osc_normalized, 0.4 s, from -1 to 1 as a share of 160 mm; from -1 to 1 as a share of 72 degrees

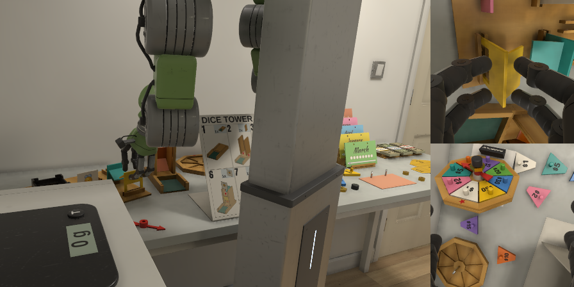R 174 -530 314, 9 -33 -94, -97 18 -16, 126, tips 18 -74 147, 18 74 147, -18 74 147, -18 -74 147. L 390 29 83, 42 -4 -90, 90 -10 43, 20, tips 19 18 147, 18 -18 147, -18 -18 147, -18 18 146. Base. Camera -418 687 460, 59 -77 -26, -78 -62 6

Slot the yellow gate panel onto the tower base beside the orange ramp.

[0.000, 0.000, 0.000, 0.000, 0.000, 0.000, -1.00, 0.000, 0.000, 0.000, 0.000, 0.000, 0.000, 0.000, 0.000, 0.000, 0.000, 0.000, 0.000, 0.000, 0.001, -0.006, 0.000, 0.000, 0.000, 0.85, 0.000, -0.038, 0.000, 0.000, 0.030, 0.000, 0.000, 0.032, 0.000, 0.000, -0.036, 0.000, 0.000, 0.000, 0.000]
